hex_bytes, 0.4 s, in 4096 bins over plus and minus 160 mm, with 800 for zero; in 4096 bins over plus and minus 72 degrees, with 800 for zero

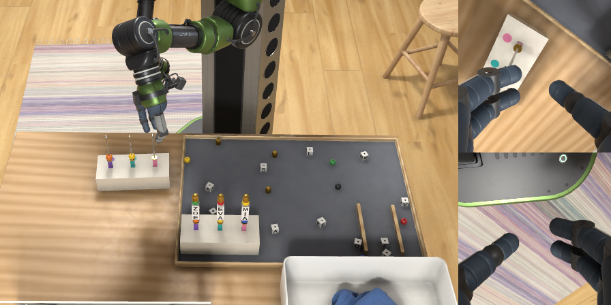R -208 1554 1721, 0 100 0, -62 0 -78, 27, tips 0 -23 145, 12 22 147, -12 22 147. L -148 1088 1085, 0 100 0, 48 0 -88, 25, tips 0 22 146, 12 -20 147, -12 -20 147. Base. Camera 2102, 2 73 68, 100 -2 0

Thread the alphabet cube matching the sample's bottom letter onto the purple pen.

800800800800800800C8B800800800800800800800800800B42B609418027FE7F1CDC800800800800800800800800800800800800
